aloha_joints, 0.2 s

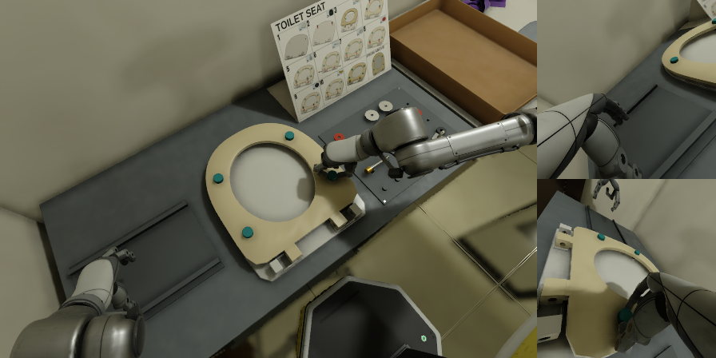R joints 25 44 -63 116 25 -49 27, 503 -94 39, 2 3 -100, 65 76 4, 12, tips 16 30 122, 18 70 123, 7 48 68, -11 47 61. L joints -1 57 -14 113 43 -55 20, 534 455 103, 0 -1 -100, -98 18 0, 83, tips 10 -1 134, 25 -101 135, 7 -101 136, -11 -43 71. Torso joints 845. Base. Camera 295 226 711, 40 -22 -89, -56 -83 -4
[-0.025, 1.001, -0.246, 1.973, 0.745, -0.952, 0.342, 0.80, 0.010, -0.001, 0.134, 0.025, -0.101, 0.135, 0.007, -0.101, 0.136, -0.011, -0.043, 0.071, 0.441, 0.763, -1.105, 2.024, 0.429, -0.863, 0.464, 0.12, 0.016, 0.030, 0.122, 0.018, 0.070, 0.123, 0.007, 0.048, 0.068, -0.011, 0.047, 0.061, 0.845, 0.000, 0.000, 0.000]

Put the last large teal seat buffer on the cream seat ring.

[-0.024, 1.001, -0.246, 1.972, 0.746, -0.952, 0.342, 0.81, 0.010, -0.001, 0.134, 0.025, -0.101, 0.135, 0.007, -0.101, 0.136, -0.011, -0.044, 0.071, 0.445, 0.760, -1.105, 2.018, 0.432, -0.861, 0.462, 0.00, 0.016, 0.037, 0.120, 0.019, 0.064, 0.121, 0.007, 0.049, 0.068, -0.011, 0.047, 0.061, 0.845, 0.000, 0.000, 0.000]
